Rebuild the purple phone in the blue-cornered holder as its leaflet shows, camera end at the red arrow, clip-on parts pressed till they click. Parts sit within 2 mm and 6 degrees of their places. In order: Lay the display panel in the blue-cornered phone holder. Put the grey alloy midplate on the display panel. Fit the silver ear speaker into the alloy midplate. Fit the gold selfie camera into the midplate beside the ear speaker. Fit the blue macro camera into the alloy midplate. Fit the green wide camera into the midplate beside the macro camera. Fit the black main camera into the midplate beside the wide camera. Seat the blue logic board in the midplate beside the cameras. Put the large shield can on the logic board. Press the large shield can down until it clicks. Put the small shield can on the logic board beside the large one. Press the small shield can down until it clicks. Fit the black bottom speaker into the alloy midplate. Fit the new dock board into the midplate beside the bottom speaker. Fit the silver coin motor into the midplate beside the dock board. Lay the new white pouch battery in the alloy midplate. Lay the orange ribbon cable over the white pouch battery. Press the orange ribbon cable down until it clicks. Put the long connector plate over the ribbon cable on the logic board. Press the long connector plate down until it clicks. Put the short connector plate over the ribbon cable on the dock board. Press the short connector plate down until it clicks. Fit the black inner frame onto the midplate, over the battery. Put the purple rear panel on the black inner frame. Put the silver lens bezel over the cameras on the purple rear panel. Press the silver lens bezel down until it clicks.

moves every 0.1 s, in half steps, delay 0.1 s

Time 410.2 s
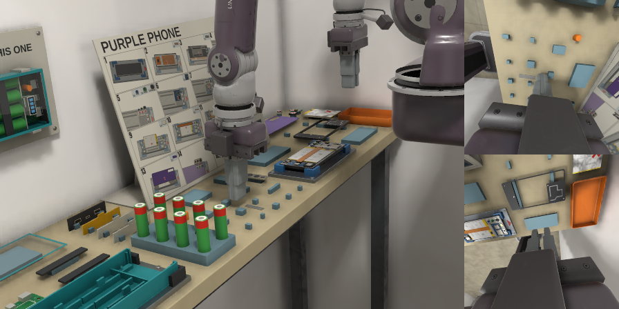C519 R560573570500600500555500583012e587457543 L494599478496600502420496560000e514474466

hold
hold
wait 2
L500504498
L500510498
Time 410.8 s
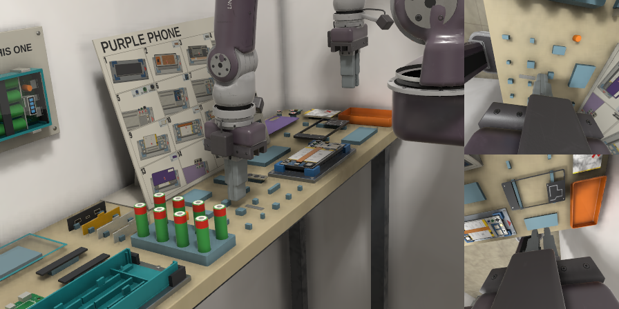C519 R560573570500600500555500583012e587457543 L494599478496600502420496560000e514474466

L500512500
L500512502
L502510500
L502506499
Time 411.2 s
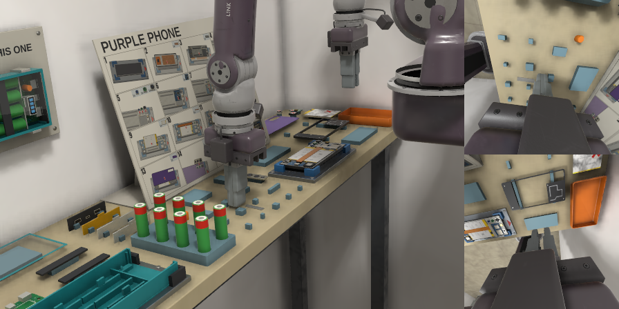C519 R560573570500600500555500583012e587457543 L494602479497600502420496560000e512476467

L502504499
hold
L503502497
L505502495
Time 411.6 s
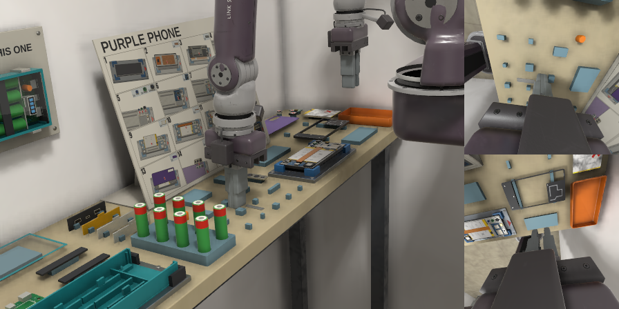C519 R561573570500600500555500583012e586457543 L494603479496600502420496560000e512477468

L508502492
L513502491
L515502489
L513502489
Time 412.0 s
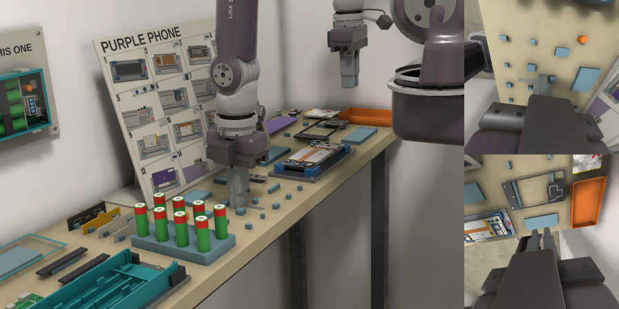C519 R560573570500600500555500583012e587457543 L495603478496600502420495560000e512477467

L508502492
L508502492
L510502492
L510502492
